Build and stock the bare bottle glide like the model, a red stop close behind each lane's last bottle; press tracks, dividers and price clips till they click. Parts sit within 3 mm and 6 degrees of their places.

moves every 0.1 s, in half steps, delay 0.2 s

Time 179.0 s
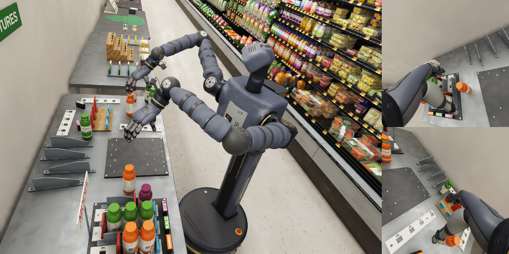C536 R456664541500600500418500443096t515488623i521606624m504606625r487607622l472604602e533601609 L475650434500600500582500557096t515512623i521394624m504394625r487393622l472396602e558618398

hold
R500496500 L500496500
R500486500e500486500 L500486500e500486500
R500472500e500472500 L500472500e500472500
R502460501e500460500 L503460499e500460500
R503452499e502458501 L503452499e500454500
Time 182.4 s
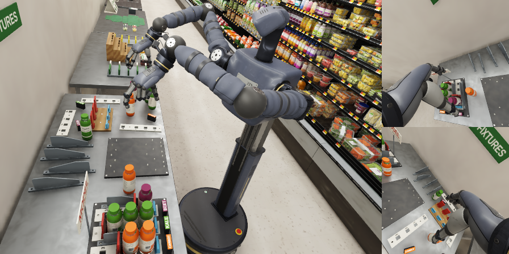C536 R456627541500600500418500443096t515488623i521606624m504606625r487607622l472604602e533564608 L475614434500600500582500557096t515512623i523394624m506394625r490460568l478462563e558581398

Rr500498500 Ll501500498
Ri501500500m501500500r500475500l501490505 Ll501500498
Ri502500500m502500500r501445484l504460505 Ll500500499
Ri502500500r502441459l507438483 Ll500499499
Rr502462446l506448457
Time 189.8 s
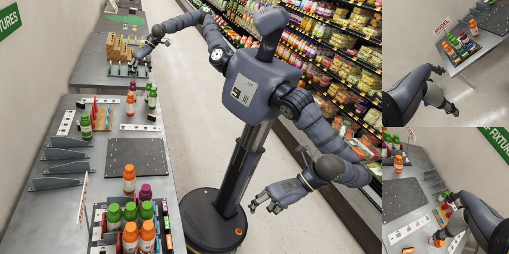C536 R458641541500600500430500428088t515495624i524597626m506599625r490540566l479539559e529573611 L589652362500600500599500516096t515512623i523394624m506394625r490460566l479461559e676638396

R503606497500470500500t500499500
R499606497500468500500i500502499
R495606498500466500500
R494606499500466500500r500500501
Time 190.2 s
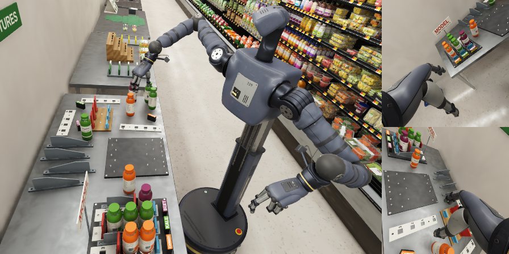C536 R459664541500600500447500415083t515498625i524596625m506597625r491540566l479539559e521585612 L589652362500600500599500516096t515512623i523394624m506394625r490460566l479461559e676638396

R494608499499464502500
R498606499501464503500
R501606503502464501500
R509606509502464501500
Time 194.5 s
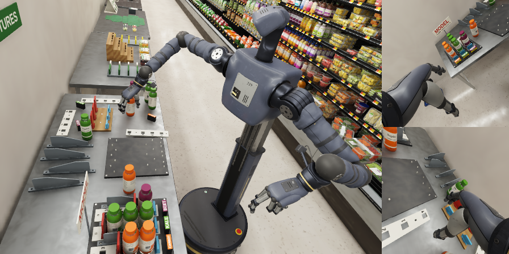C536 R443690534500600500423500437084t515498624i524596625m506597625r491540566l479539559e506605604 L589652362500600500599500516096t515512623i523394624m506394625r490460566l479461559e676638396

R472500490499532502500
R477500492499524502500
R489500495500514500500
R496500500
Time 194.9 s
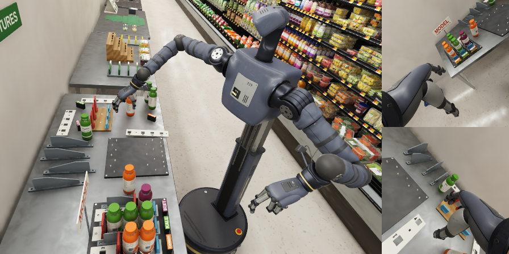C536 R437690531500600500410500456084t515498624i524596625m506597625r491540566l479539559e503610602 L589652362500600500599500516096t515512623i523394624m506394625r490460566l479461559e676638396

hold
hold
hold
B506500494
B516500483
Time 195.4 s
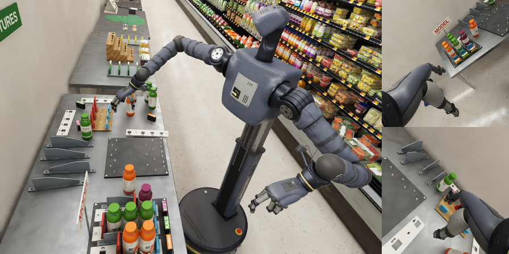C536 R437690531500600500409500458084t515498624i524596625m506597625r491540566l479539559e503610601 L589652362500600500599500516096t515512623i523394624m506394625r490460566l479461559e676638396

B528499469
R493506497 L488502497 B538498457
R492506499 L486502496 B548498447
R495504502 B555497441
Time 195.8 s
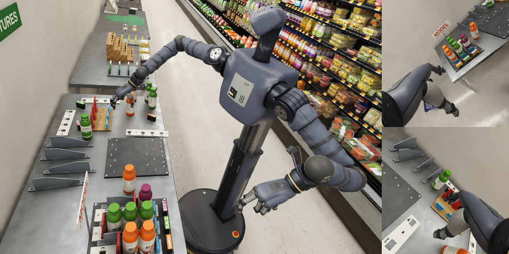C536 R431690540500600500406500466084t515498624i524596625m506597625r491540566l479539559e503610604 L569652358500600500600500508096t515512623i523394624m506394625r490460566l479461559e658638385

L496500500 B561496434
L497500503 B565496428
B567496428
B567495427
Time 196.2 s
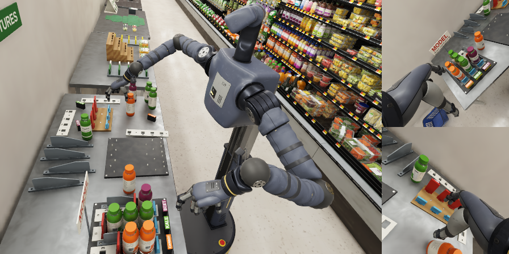C536 R419690560500600500401500484084t515498624i524596625m506597625r491540566l479539559e502610609 L519652355500600500599500489096t515512623i523394624m506394625r490460566l479461559e612638364

B565495428
B561496434
B555497443
B547497450
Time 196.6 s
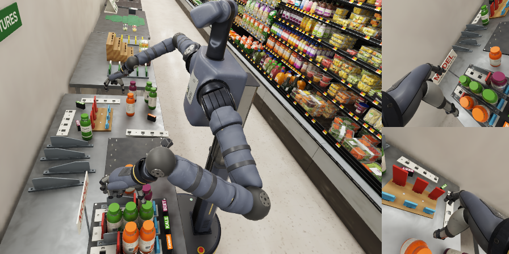C536 R410691584500600500400500506084t515498624i524596625m506597625r491540566l479539559e502610615 L464652363501600500595499468096t515512623i523394624m506394625r490460566l479461559e557638352

L507498499 B537498459
B527499472
R505496498 L510498498 B516499485
R504496495 L511498496
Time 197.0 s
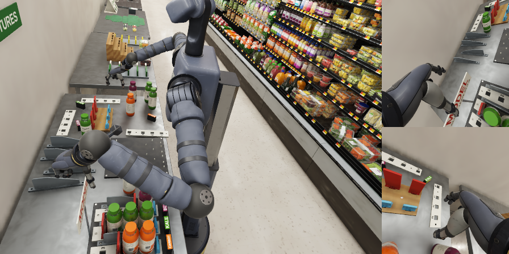C536 R407691600500600500402500518084t515498624i524596625m506597625r491540566l479539559e503610618 L433652374501600500590499456096t515512623i523394624m506394625r490460566l479461559e524638350

hold
hold
hold
hold
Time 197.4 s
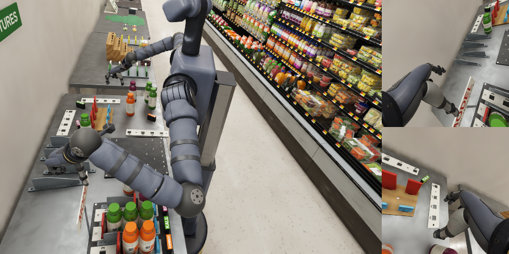C536 R408690600500600500402500519084t515498624i524596625m506597625r491540566l479539559e502610618 L432652374500600500590500456096t515512623i523394624m506394625r490460566l479461559e522638351

hold
hold
hold
hold
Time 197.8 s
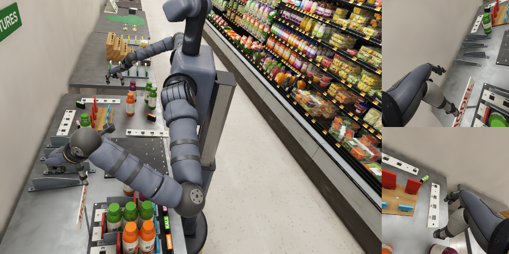C536 R407691600500600500402500519084t515498624i524596625m506597625r491540566l479539559e502610618 L431652374500600500590500456096t515512623i523394624m506394625r490460566l479461559e522638351

R500500500
R495500502500504500500 B500500500
R488502503500512500500
R478502505500520500500
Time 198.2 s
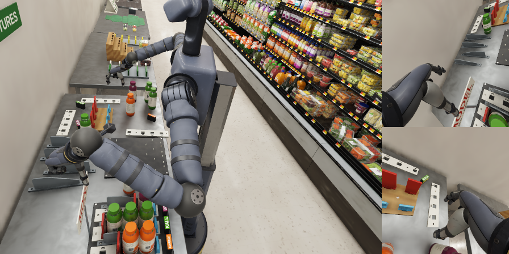C536 R407690600500600500402500520084t515498624i524596625m506597625r491540566l479539559e502610618 L431652374500600500590500455096t515512623i523394624m506394625r490460566l479461559e522638351

R471504507500528500500
R464506508500534500500
R462508507500536500500
R464512508502536501500
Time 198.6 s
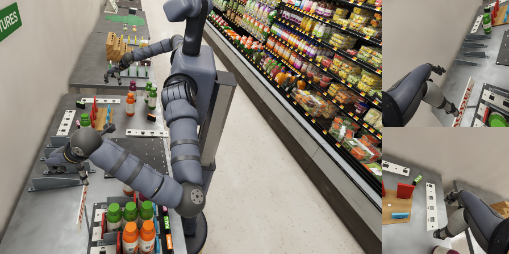C536 R402691602500600499408500539084t515498624i524596625m506597625r491540566l479539559e497616617 L432652374500600500590500455096t515512623i523394624m506394625r490460566l479461559e522638351

R464516508502536501500
R464518506500536500500
R467520505500536500500
R467526505500536500500
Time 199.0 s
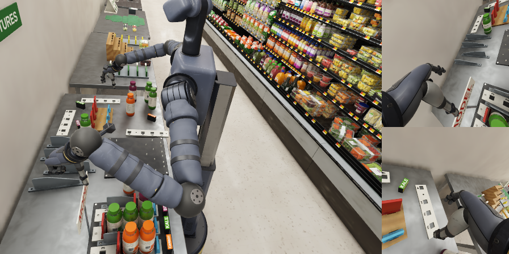C536 R394694603500600499421500562084t515498624i524596625m506597625r491540566l479539559e488624613 L431652374500600500590500456096t515512623i523394624m506394625r490460566l479461559e522638351

R467534505500536500500
R470540504503536499500
R473544501503536499500
R476548500500536500500
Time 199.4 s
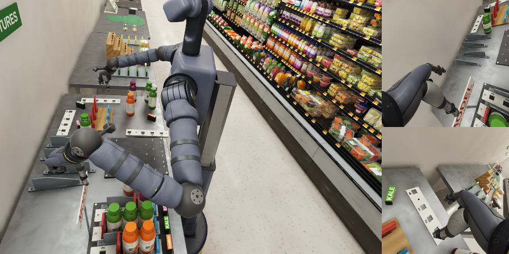C536 R387701604500600500441500581084t515498624i524596625m506597625r491540566l479539559e478633606 L431652374500600500590500456096t515512623i523394624m506394625r490460566l479461559e522638351

R480554500500536500500e456532456
R487556501502534501500e457530454
R488556501502532501500e461530454
R493552501500526500500
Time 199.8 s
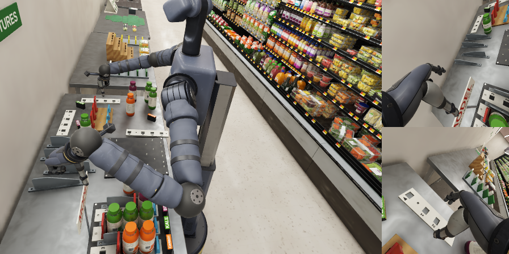C536 R383712604500600500464500593084t515498624i524596625m506597625r491540566l479539559e468640597 L431652374500600500590500456096t515512623i523394624m506394625r490460566l479461559e522638351

R497538501500518500500
R500524500502512501500
R500512500
R500504500500502500500
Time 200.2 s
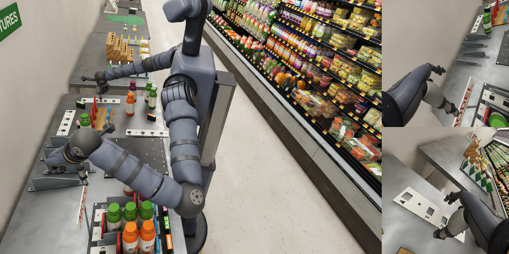C536 R381721605500600500478500598084t515498624i524596625m506597625r491540566l479539559e463645589 L431652374500600500590500456096t515512623i523394624m506394625r490460566l479461559e522638351

hold
R500500500
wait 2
R501512498t500505500i500494500m501495500
R501524498
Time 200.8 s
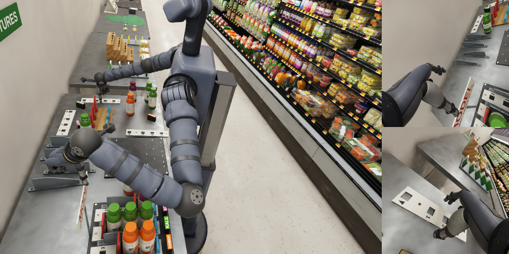C536 R381722605500600500479500598084t515498624i524596625m506597625r491540566l479539559e462645589 L431652374500600500590500456096t515512623i523394624m506394625r490460566l479461559e522638351

R501528498i500494500m500495500
R500520500i500499500m500499500
R500510500t500511501i499493501m500495500r500500499l500500499
R500504500t500503500i500498500m500497500l500499500
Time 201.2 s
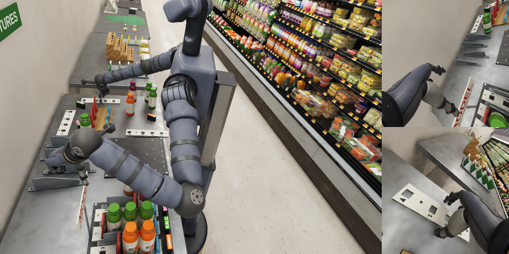C536 R382726604500600500479500598073t515503625i524590625m506592625r491540566l479539559e462647586 L431652374500600500590500456096t515512623i523394624m506394625r490460566l479461559e522638351

Rt500510500i500494500m500495500l500500499
Rt500497499i500502500m500499500l500500501
Rm500501500r499500500
R500504500m500501500
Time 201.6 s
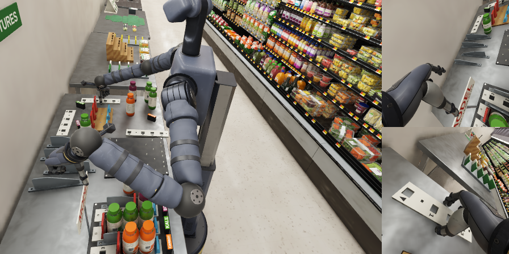C536 R382727604500600500479500598061t515510625i524585625m506587625r491540566l479539559e461647586 L431652374500600500590500456096t515512623i523394624m506394625r490460566l479461559e522638351

R500508500m500501500
R500512500
R500514500
R500500500
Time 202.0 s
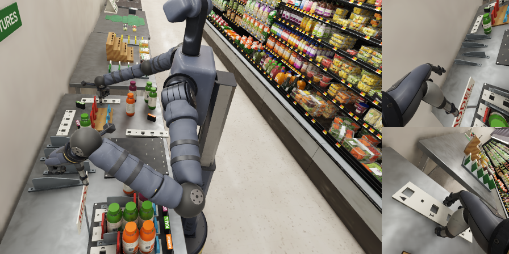C536 R381728604500600500479500598067t515506624i523588626m506588625r490540566l478539560e461648585 L432652374500600500590500456096t515512623i523394624m506394625r490460566l479461559e522638351

hold
hold
hold
hold
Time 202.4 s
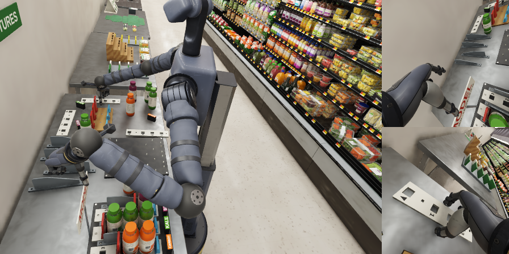C536 R381728604500600500479500598067t515506624i523588626m506588625r490540566l478539560e461648586 L431652374500600500590500456096t515512623i523394624m506394625r490460566l479461559e522638351

hold
Rt500507500i500495500m500494500
Rt500513500i500489500m500488500
Rm500488500
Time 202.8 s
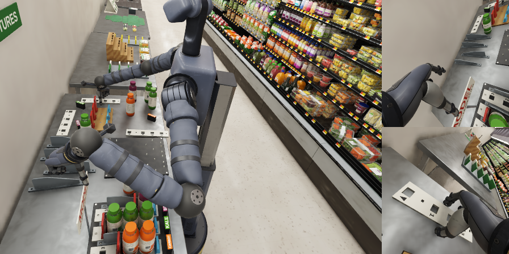C536 R381728604500600500479500598068t515506624i523588626m506588625r490540566l478539560e461648585 L432652374500600500590500456096t515512623i523394624m506394625r490460566l479461559e522638351

Rt500504500i500496500m500495500
Rt500508499i500497499m500496499l501500499
Rt501523496i499491498m499490497r500501498l501500497
Rt503536491i499484497m499483495r500500497
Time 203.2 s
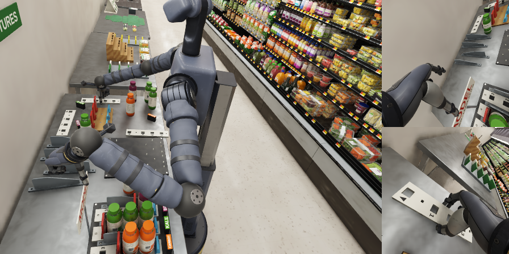C536 R381728604500600500479500598053t515513624i524581626m507581625r490540566l479539560e461648586 L431652374500600500590500455096t515512623i523394624m506394625r490460566l479461559e522638351

Rt503537490i499483497m499482495
Rt503538489i499481497m500480495r500500497l501500497
Rr500500497
hold
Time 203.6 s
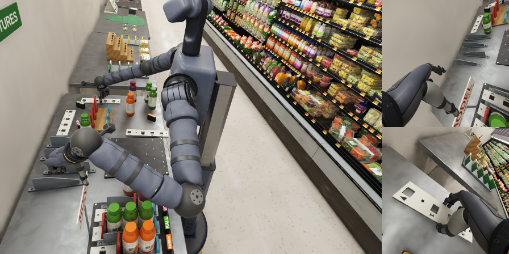C536 R381728604500600500479500598050t515515624i524580625m506580625r490540563l479539556e461648586 L431652374500600500590500456096t515512623i523394624m506394625r490460566l479461559e522638351

Rt503536490m499481495r500501497l500500498
Rt503534491i498483498m499482496l500500498
R500492500t502530493i498485498m499484496r500501497l500500498
R500468500500498500500t502528493i499486498m500485496l500501498
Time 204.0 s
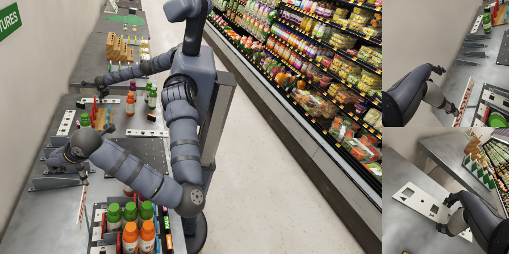C536 R381728604500600500479500598050t515515624i524580625m506580625r490541559l479539553e461648586 L431652374500600500590500456096t515512623i523394624m506394625r490460566l479461559e522638351

R502440496500490500500t502527494m500486497r500501498
R506418487500478500500t502526494i499487498l500501499
R512408479500468500500r500501499l500501499
R516412470500462500500r500501499
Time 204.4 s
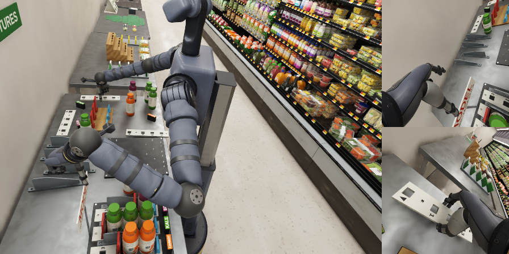C536 R382717603500600500471500596050t515515624i524580625m507580625r490541557l478540552e465643593 L431652374500600500590500455096t515512623i523394624m506394625r490460566l479461559e522638351

R519422462500462500500t502528494i499486498m499485496l500501500e539456550
R521432457500462500500t502530493i499485498m499484496r499501499l500501500
R522438455498462499500
R522442451498462499500
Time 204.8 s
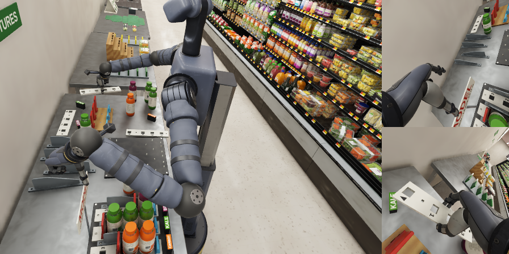C536 R386699596500600501446499584050t515515624i523580625m506580625r490542556l478542551e474635603 L431652374500600500590500456096t515512623i523394624m506394625r490460566l479461559e522638351

R525444450498462499500
R526448448500462500500
R525454443500462500500
R525462439498462499500
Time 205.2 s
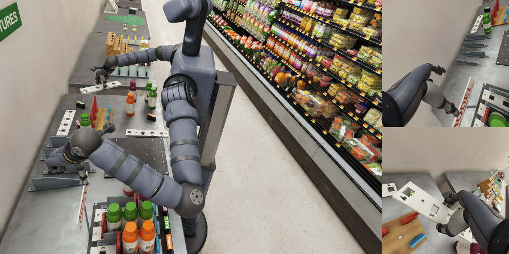C536 R391688585500600501425499566050t515515624i523580625m506580625r489543556l478542551e480629609 L431652374500600500590500455096t515512623i523394624m506394625r490460566l479461559e522638351

R529470436498462499500
R530476432500462500500
R532480429500462500500
R534486425498462499500
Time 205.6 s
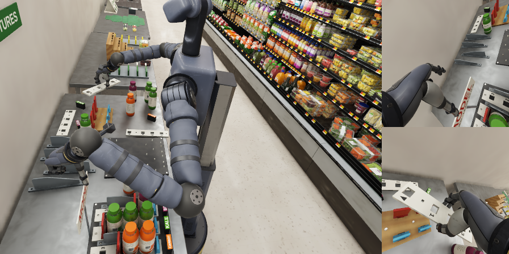C536 R397681571500600500409499542050t515515624i523580625m506580625r489543556l478542551e483625611 L431652374500600500590500455096t515512623i523394624m506394625r490460566l479461559e522638351

R533492423498462499500e499492502
R533498421500462500500
R532500418500462500500
R537506413498462499500
